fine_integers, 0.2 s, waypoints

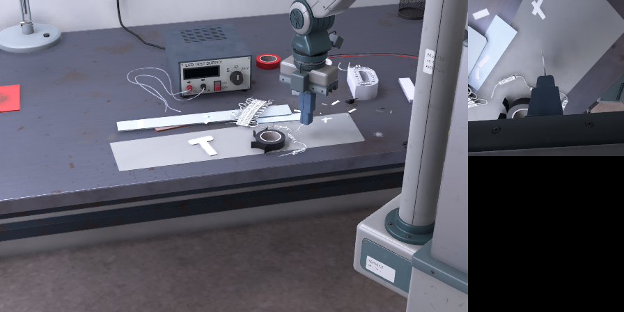R 204 587 44, 0 -1 -100, 13 -99 1, 0. Camera -927 -293 810, 62 59 -52, 69 -72 0
20409,58694,4358,31289,2035,-78,0

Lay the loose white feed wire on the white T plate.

20409,58694,4358,31289,2036,-77,0
